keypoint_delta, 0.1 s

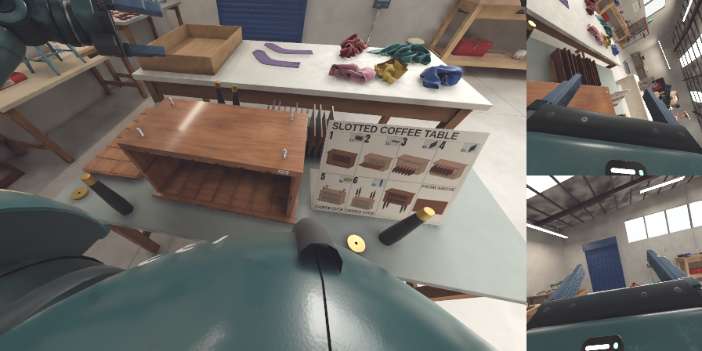R 363 -24 346, 11 -46 88, 99 0 -12, 110. L -229 109 480, 87 20 45, 44 -72 -54, 110. Base. Head 13 51. Camera 565, 0 78 62, 100 0 0

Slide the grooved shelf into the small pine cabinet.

R500500499500500501500500501 L505509508501500498503503495
